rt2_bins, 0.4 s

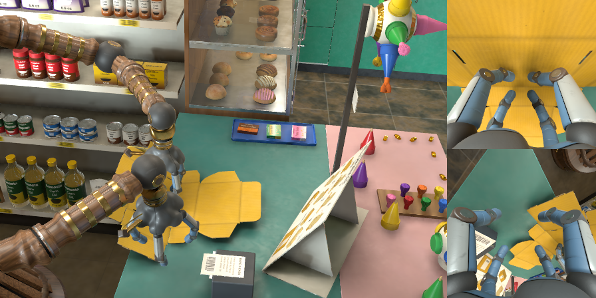R 714 -208 126, 8 24 -97, -3 97 24, 109, tips 0 -69 179, 60 0 179, 0 60 179, -60 0 179. L 675 79 55, 0 0 -100, -69 73 0, 45, tips 0 32 179, 32 0 179, 0 -33 179, -32 0 179. Base. Camera 868 -1266 1140, -1 83 -56, 100 3 3

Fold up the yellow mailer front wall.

0 61 159 119 131 120 72 160 128 141 128 116 128 128 128 116 128 140 128 128 127 127 104 128 128 128 197 128 128 128 128 128 128 128 128 128 128 128 128 128 128 128
